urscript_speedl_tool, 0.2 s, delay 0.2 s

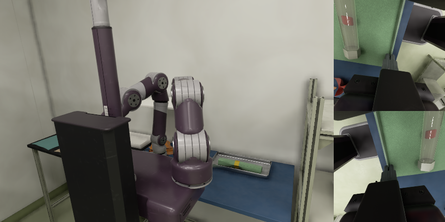R 56 638 917, 0 100 1, 51 -1 86, 2. L -67 638 990, 0 100 0, -50 0 -86, 2. Base. Camera 1480, -2 27 96, 100 6 0

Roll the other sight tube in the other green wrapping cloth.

speedl(in_tool([-0.001, -0.024, -0.005, 0.00, 0.00, 0.00]), a=5) # right
rq_move(250) # right
speedl(in_tool([0.000, 0.025, -0.005, 0.00, 0.00, 0.00]), a=5) # left
rq_move(249) # left
set_base([0.000, 0.000, 0.00])
